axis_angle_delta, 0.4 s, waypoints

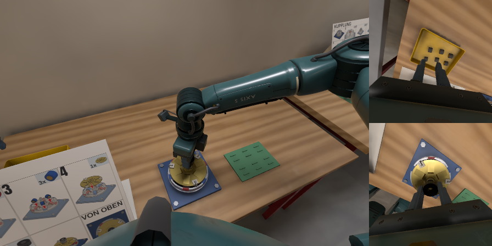R 397 -63 119, 0 1 -100, 87 -49 0, 34. L 478 492 167, 2 0 -100, 44 -90 0, 26. Base. Head -8 45. Camera 110 -11 566, 70 -10 -71, -14 -99 0

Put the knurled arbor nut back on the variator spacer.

right position: 0.1 0.0 -1.4; rotation: 0.15 0.99 0.03 0.5; gripper: 0.0
left position: 0.0 0.0 0.0
base: 0.0 0.0 0.0
